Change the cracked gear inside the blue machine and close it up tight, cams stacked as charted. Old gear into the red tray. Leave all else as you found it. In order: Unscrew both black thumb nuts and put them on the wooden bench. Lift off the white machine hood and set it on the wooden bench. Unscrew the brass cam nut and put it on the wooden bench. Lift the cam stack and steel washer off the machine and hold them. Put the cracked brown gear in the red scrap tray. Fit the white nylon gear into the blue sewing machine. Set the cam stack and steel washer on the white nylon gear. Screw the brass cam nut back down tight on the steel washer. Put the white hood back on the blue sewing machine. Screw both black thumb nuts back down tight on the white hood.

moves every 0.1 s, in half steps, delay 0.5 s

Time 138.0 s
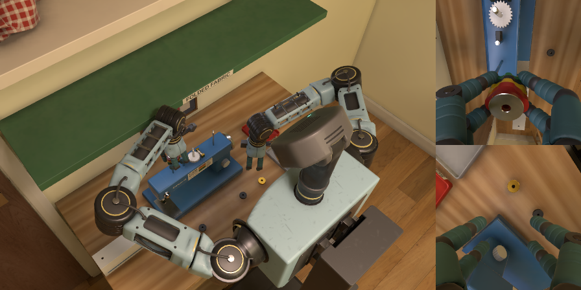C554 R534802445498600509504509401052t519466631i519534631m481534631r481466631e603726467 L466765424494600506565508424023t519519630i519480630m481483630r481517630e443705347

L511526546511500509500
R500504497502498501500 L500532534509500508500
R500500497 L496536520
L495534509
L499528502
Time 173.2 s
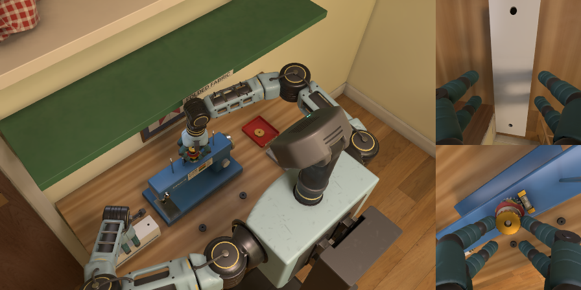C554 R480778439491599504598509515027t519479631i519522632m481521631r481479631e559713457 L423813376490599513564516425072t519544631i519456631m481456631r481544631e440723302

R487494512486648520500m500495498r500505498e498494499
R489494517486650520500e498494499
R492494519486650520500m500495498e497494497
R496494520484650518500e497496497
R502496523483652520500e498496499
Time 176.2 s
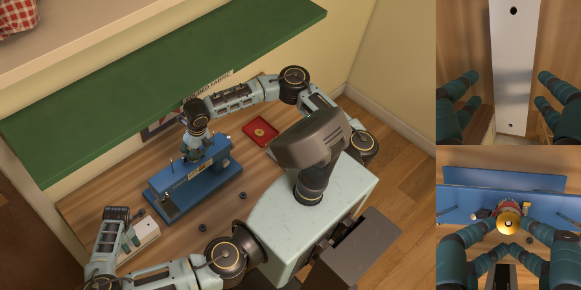C554 R482778440495600506575500566023t518480631i519520631m481506626r481494626e559716458 L423813376490599513564516425072t519544631i519456631m481456631r481544631e440723302

Ri499480492
Ri499480492
Ri499480492
Ri499480492
Ri499480492
Ri499480492
Ri499480492
Ri499480492
Ri499480492
Rt500507498i499490497m500497499r500502499
R504498498500496500500t500499500i500499500m500499500r500499500
R504498498500494500500t500498500i500502500m500502500r500498500
R504498498500490500500t500496500i500504500m500504500r500496500
R504500501503478500500t500494500i500506500m500511502r500490502
R507500504505460497500t500496500m500514503r500487503
R511500509508430491500t500499500i500502500m500513504r500488504
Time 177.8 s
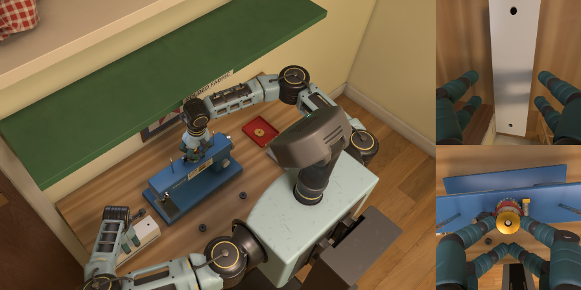C554 R482778439495600505582501558024t519480631i519520631m481506626r481493626e559716457 L423813376490599513564516425072t519544631i519456631m481456631r481544631e440723302

R512498513512396486500m500509503r500491503
R511496518514368483500i500499500m500506502e495488496
R509496521516354482500r500496501
R505494522516348482500
R502494523516348482500
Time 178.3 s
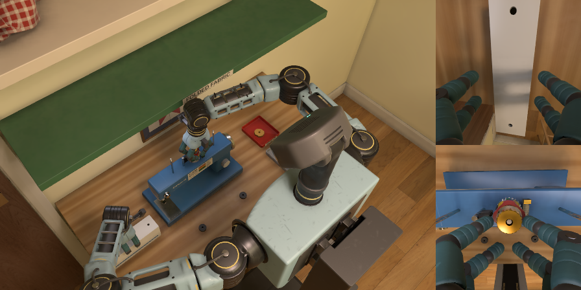C554 R482778439495600506575500567036t519474631i519526631m481515628r481485628e559716458 L423813376490599513564516425072t519544631i519456631m481456631r481544631e440723302

R496494520516348482500m500501500e497490497
R492496519517348480500e495490496
R487496515517346480500e495490496
R485496511517346480500e497494497
R482496508516346482500e498494499
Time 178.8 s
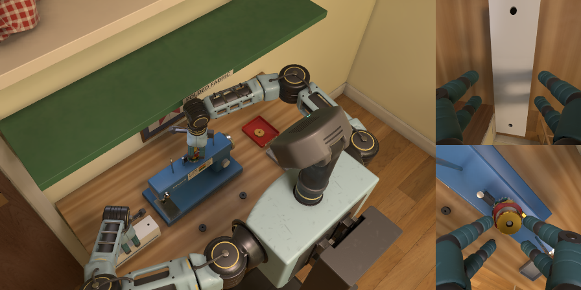C554 R484778443498599513497487599035t519474631i519526631m481524631r481475631e558715457 L423813376490599513564516425072t519544631i519456631m481456631r481544631e440723302

R482496503516346482500e498496499
R481498497516346482500e498496499
R482498493516346482500e500502500
R483498489516346482500e498498499
R487500484516348482500
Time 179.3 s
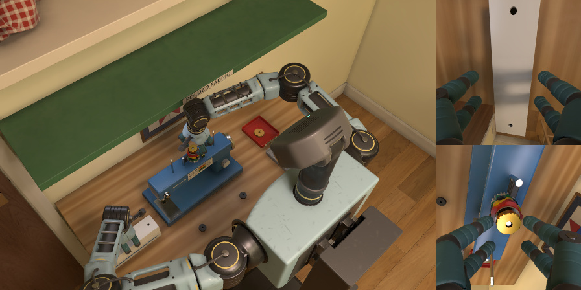C554 R481777447494598520411486543035t519474631i519526631m481525631r481475631e558713457 L423813376490599513564516425072t519544631i519456631m481456631r481544631e440723302

R490500481517348483500
R495500478517346483500
R500500479517346483500e496504499
R504500477516346482500e498500499
R508500478516346482500
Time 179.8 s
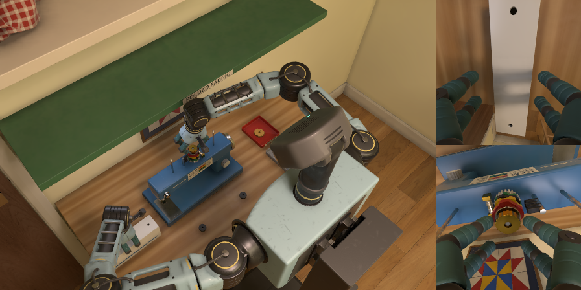C554 R477777446485597518420499440035t519474631i519526631m481525631r481475631e558712457 L423813376490599513564516425072t519544631i519456631m481456631r481544631e440723302

R513502479516346482500
R517502483516346482500
R522504487517346483500e500502500
R521504491515372486500
R515502495508418491500
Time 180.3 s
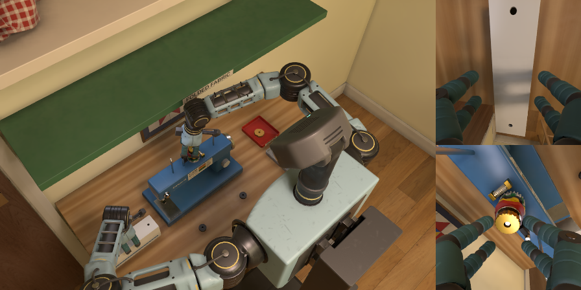C554 R475777442482598511515513402035t519474631i519526631m481525631r481475631e559713457 L423813376490599513564516425072t519544631i519456631m481456631r481544631e440723302

hold
hold
hold
hold
Rt500505500i500495500m500495500r500505500
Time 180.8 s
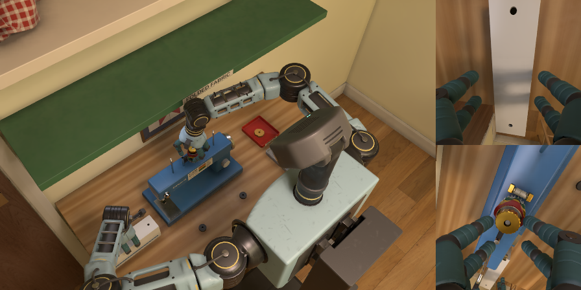C554 R478778439487599504593514467035t519475631i519526631m481525631r481475631e559713457 L423813376490599513564516425072t519544631i519456631m481456631r481544631e440723302

R503498500502504501500
R502498501502506501500t500505500i500495500m500495500r500505500
R500498500499512502500t499500500i500495500m500495500r500505500
R499498502497526503500i500499500m500495500r500505500
R496498502495544506500t500504499i500494498m500495499r500505499
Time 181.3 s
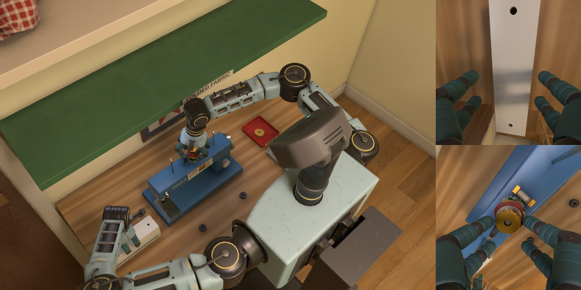C554 R479778438488599503598512484035t519475631i519526631m481525631r481475631e559713457 L423813376490599513564516425072t519544631i519456631m481456631r481544631e440723302

R493498505494568508500t500514496i500482493m500484494r500515494
R492498506491588511500t500520492i500471486m500475487r500525487e498498499
R491498508490602512500t500521491i500468484m500475486r500525486e497494497
R492496509490606515500t501522491i500467484r500518490
R495496512490608515500
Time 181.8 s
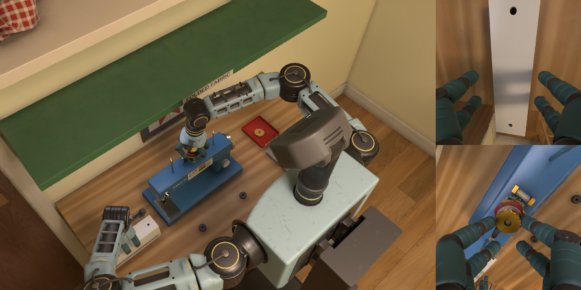C554 R478778439488599504596513474028t518477631i519522632m481518631r481482631e559713457 L423813376490599513564516425072t519544631i519456631m481456631r481544631e440723302

R497496513490608515500
R498496514488610514500m500483490
R500496516488610514500e497496497
R503496515490610515500e497494497
R505496515490608515500e497494497
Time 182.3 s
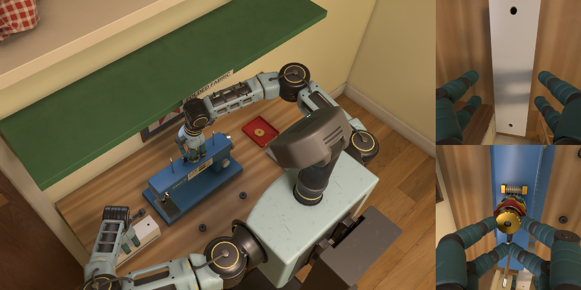C554 R476778440484598507561516422023t519480631i519519631m481505626r481495626e558713457 L423813376490599513564516425072t519544631i519456631m481456631r481544631e440723302

R508496515490608515500e498498499
R511496515488608514500e498498499
R514498512488610514500
R515498510488610514500
R516498509488610514500
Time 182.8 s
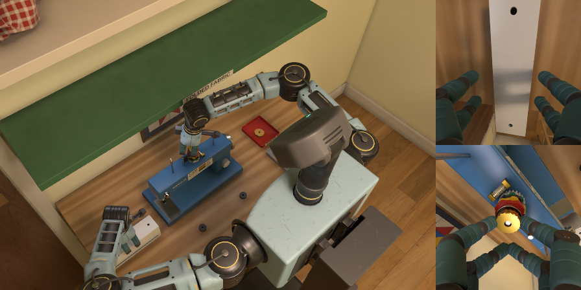C554 R475777444482597513488511401023t519481631i519519631m481505626r481495626e558713457 L423813376490599513564516425072t519544631i519456631m481456631r481544631e440723302

R518498507488610514500e498500499
R519500503488610514500e498500499
R520500501488610514500e498500499
R520500498490608515500i501466482e500502500
R518500497490608515500e500504500
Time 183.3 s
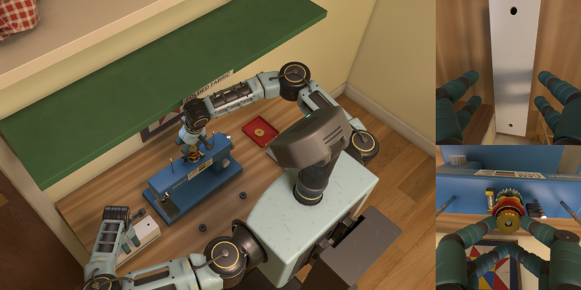C554 R477777447485597519423500437023t519481631i519520631m481505626r481495626e558712457 L423813376490599513564516425072t519544631i519456631m481456631r481544631e440723302

R518500494490610515500t500520491i501466483e500506500
R516500493487610515500e502508501
R516500490487610515500e502506501
R513500490490606515500
R502498501501486498500
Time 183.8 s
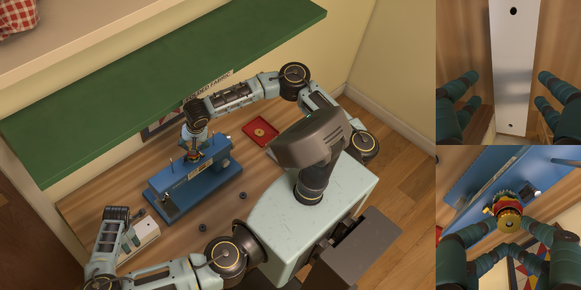C554 R480777448491597521401489508023t519482630i519520631m481505626r481495626e558712457 L423813376490599513564516425072t519544631i519456631m481456631r481544631e440723302

Rt500520492i501466482
Ri501465482
Ri501465481
Ri501465481
R503500500502502501500i501465482
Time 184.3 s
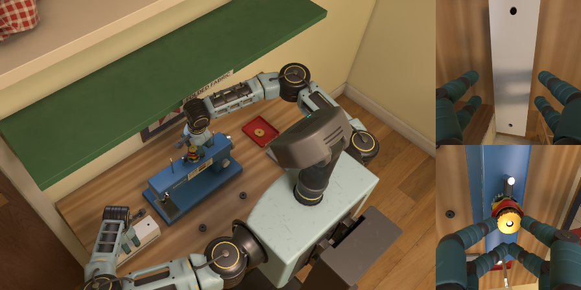C554 R483777446496598518433484573023t518482630i519521632m481505626r481495626e558713457 L423813376490599513564516425072t519544631i519456631m481456631r481544631e440723302

R504500498499518504500i501466482
R506500500498536506500i501465481
R507500498495550509500i501465481
R508500497495558509500i501465481e500500500
R508500494495560509500i501465482e498496499
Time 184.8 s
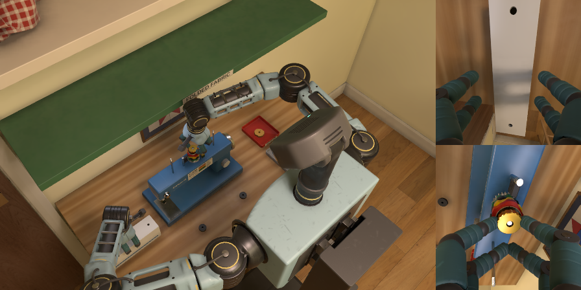C554 R482777447495598519417486553023t518482630i519521632m481505626r481495626e558713457 L423813376490599513564516425072t519544631i519456631m481456631r481544631e440723302

R507500495495560509500t501520492i501466482
R507500495496544507500
R501500496i501466481
hold
R495500496500504500500
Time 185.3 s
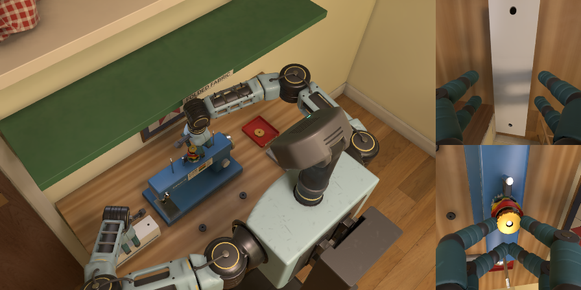C554 R483777446496598518435484574023t517482630i519521632m481505626r481495626e558714457 L423813376490599513564516425072t519544631i519456631m481456631r481544631e440723302

hold
hold
hold
R501500498500500500500
hold
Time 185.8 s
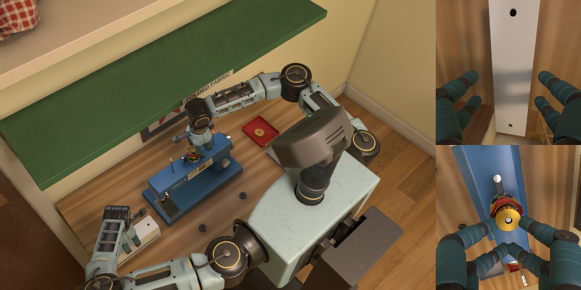C554 R484778446497599516454484587022t517481630i519519631m481505626r481495626e559714457 L423813376490599513564516425072t519544631i519456631m481456631r481544631e440723302

hold
hold
R501498498500500500500
hold
hold
R501500498m500484490r500516490
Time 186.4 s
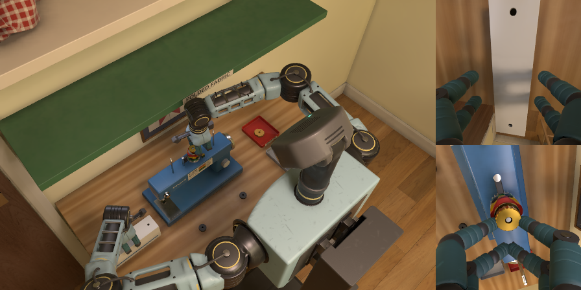C554 R484778446498599516454485587022t517482630i519519631m481505626r481495626e559714457 L423813376490599513564516425072t519544631i519456631m481456631r481544631e440723302

Rm500486490r500514490
R503498500500500500500i500467482m500485490
Rm500486490
R501498498r500513491
Rm500487491
R500500497t501512496i500479491m500494495r500506495 L503504500
R497500495500500503500t500502500i500496499m500503500r500497500 L501520498
R494500495502502504500t500498500i500502500m500506501r500493501 L501536498
Rt500496500i500503500m500508501r500492501 L501544498
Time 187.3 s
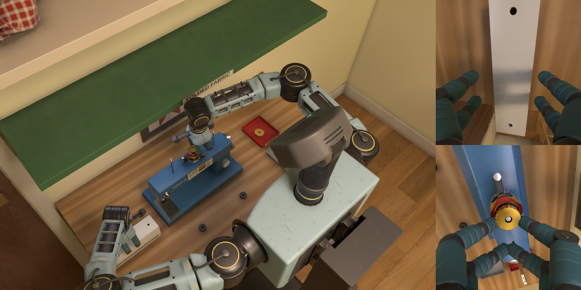C554 R485778446498599516453485587021t518482630i519519631m481505626r481495625e559714458 L423813376490599513564516425072t519544631i519456631m481456631r481544631e440723302

Rt500493500i500507500m500514503r500486503 L501546498
Rt501490500i500509499m500517504r500484504 L500540500
Rt501493500i500506499m500515504r500485504 L501530498
Rt501498500i500503500m500510503r500490503 L503516500
Rm500506502r500494502
hold
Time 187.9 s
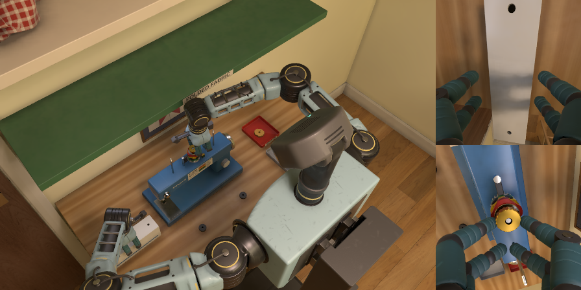C554 R484778445497599516454484587028t517478631i519522631m481510626r481489625e559714457 L423817376490599513564516425072t519544631i519456631m481456631r481544631e439724304

hold
R504472498 L503498500t500497500i500503500m500504500r500497500
R504446498 L504498501t500489500i500511500m500512500r500488500
R504432498 Lt500489500m500512500
R503438500m500499500r500501500 Lt500498500i500502500m500501500r500499500
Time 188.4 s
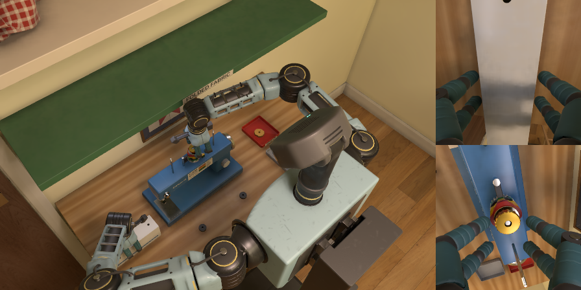C554 R484778445497599516454484588043t519471631i519529631m481528630r481472630e559714457 L422823376490599513564516425072t519544631i519456631m481456631r481544631e439726306

R503460500 Lt500494499i500510499m500511499r500489499
Lt500484496i500526493m500528493r500473493
Lt500473492i500540485m500541485r500459485
Li500539486
hold
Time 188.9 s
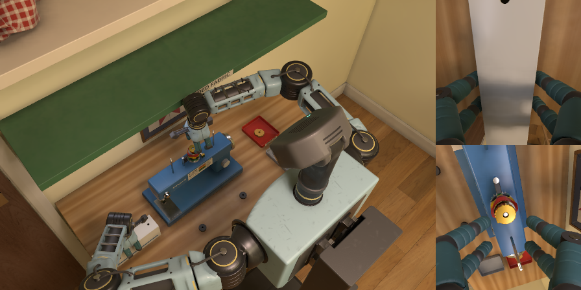C554 R484770445497599516454484588042t519471631i519530631m481530631r481470631e559711457 L423824376490599513564516425056t519536632i519463632m481464631r481536631e439726307

hold
hold
hold
hold
L503496497
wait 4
R520498496497476500500 L504466501
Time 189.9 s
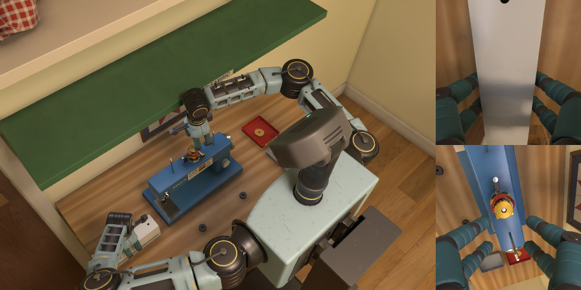C554 R483766445497599516454484588042t519471631i519529631m481529631r481471631e559709457 L423824376490599513564516425052t519534630i519466631m481466631r481534631e439726307

R535500490494450498500 L504430501
R556510484490416494500e552506529 L504388501
R571522479488390490500e556514530 L505358497
R580532477486372485500e558520528 L505338497
R583538474489366482500e553524524 L505330497
R582544472491362479500e538526517 L509330502
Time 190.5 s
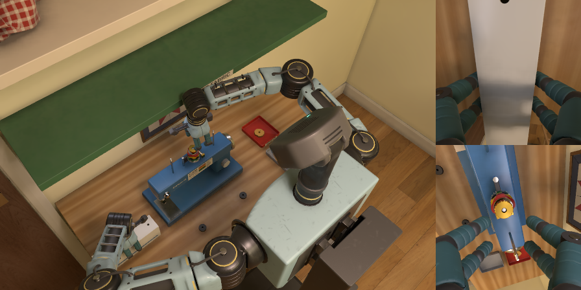C554 R484767445497599516452484586042t519471631i519530631m481529631r481471631e560709457 L423823376490599513564516425052t519534630i519466631m481466631r481534631e439726306

R579550473495362478500e529520512 L516332509
R573558473500362479500 L538342527
R566564472503362481500 L562356548
R559572471503362487500 L588384573e477454573
R552578473502360494500 L606414591e475448597
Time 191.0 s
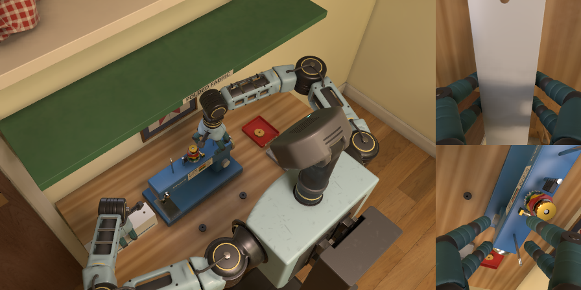C554 R497771441496600506406494532042t519471631i519529631m481529631r481471631e571712463 L423796376489599513564517425052t519534630i519466631m481466631r481534631e442720296

R545590472501360496500 L619442604e478446615
R537598472501360498500 L626458611e485452632
R532606472500360500500 L631468612500502500500e495454641
R530608471500360500500 L631472612e509454647
R530608471500360500500 L631472612
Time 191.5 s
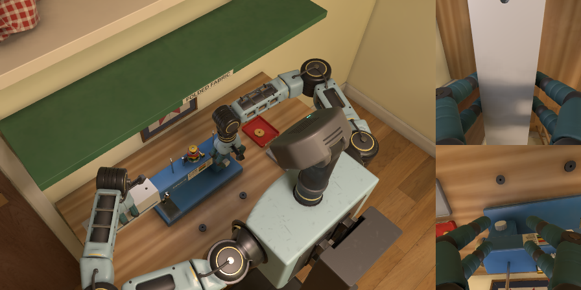C554 R511783435505600506420508440042t519471631i519529631m481529631r481471631e576717465 L431766382490599513564517425052t519534630i519466631m481466631r481534631e441714299

R530606471500362500500e497528497 L626474611
R526596475500374500500e493522496 L613478607
R523582480500390500500 L596484606
R516564485500424500500 L575490606
R512552489500456500500 L557500606
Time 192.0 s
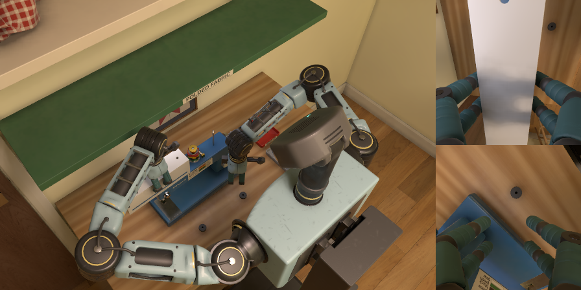C554 R517803430499600509506509401042t519471631i519529631m481529631r481471631e578724466 L454757404489599512564516425052t519534630i519466631m481466631r481534631e438704324

R505532494 L537516598
R503516497 L524534583
L509550557
L499562536t500476494
L494562516
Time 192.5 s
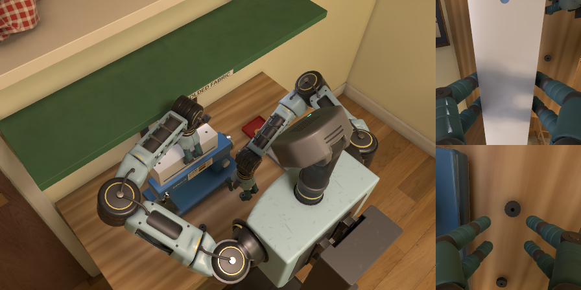C554 R522822425493600505578508438042t519471631i519529631m481529631r481471631e577729465 L475754426489599512564516425052t519534630i519466631m481466631r481534631e447698352

L495554506
L498536499
hold
hold
hold
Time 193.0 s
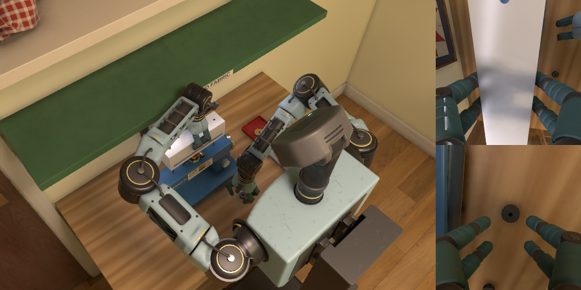C554 R523827425493600504583508444042t519471631i519529631m481529631r481471631e576731464 L480761442490599512564516424052t519534630i519466631m481466631r481534631e454702366

hold
hold
hold
R500500497 L500498497
hold
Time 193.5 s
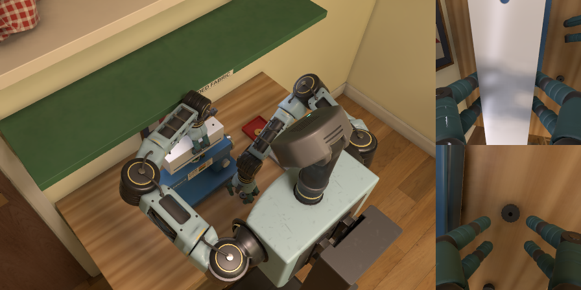C554 R523827425493600504582508444042t519471631i519529631m481529631r481471631e576731464 L479768443489599512564516425052t519534630i519466631m481466631r481534631e454706367

hold
R500500497
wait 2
L501500496
L501504496
L503506497
L503508497
L503508497
L501510498
L500510497
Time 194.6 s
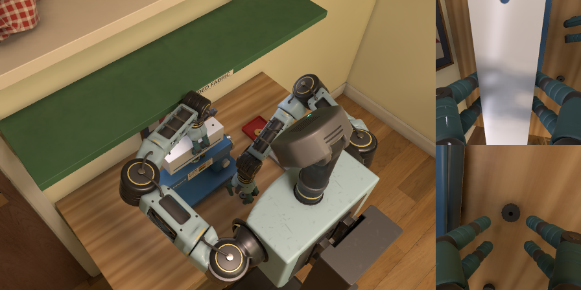C554 R522827425493600504582508444042t519471631i519529631m481529631r481471631e576731464 L479769443489599513564516425052t519534630i519466631m481466631r481534631e454706366

L500510497
L501510496
L503510497
L503510497
L503510497
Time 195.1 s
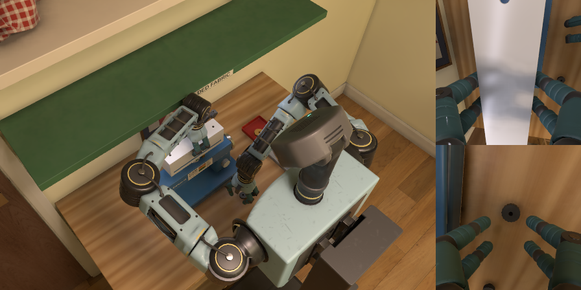C554 R522827425493600504582508444042t519471631i519529631m481529631r481471631e576731464 L479771443489599512564516425052t519534630i519466631m481466631r481534631e454707367

L500510497
L500510497
L500510497
L503510497
L503508497
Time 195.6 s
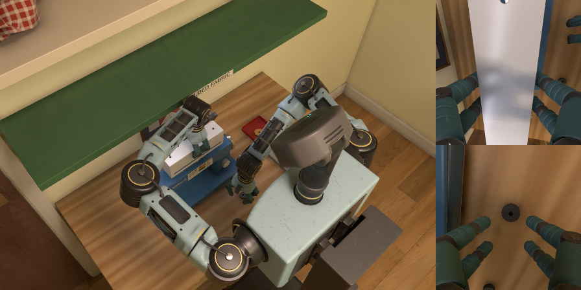C554 R522827425493600504582508444042t519471631i519529631m481529631r481471631e576731464 L479774443489599513564516425052t519534630i519466631m481466631r481534631e454708367

L503508497
L501510498
L501510498
L501508498
hold
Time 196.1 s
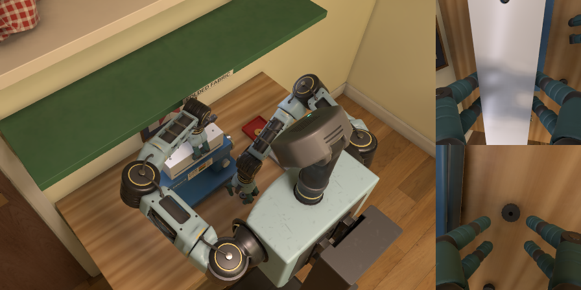C554 R522827425493600504582508444042t519471631i519529631m481529631r481471631e576731464 L479777443489599512564516425052t519534630i519466631m481466631r481534631e454709367

L501500496
hold
hold
hold
L501496498
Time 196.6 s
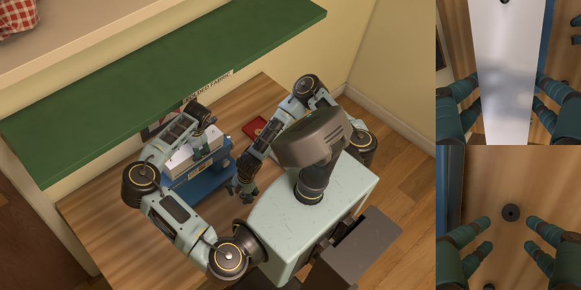C554 R522827425493600504582508444042t519471631i519529631m481529631r481471631e576731464 L479779443489599512564516425052t519534630i519466631m481466631r481534631e454711368

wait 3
L501498496t500480496i500533490m500534489r500466489
L501502496500498500500t500491499i500514498m500515498r500485498
Lt500501500i500499500m500499500r500501500
L500496497t500503500i500497500m500497500r500503500
L500470497t500505500i500496500m500496500r500505500
L501440496t500509500i500492500m500493500r500509500
L504420483499490502500t500507500i500493500r500507500
L508422462494474500500i500496500
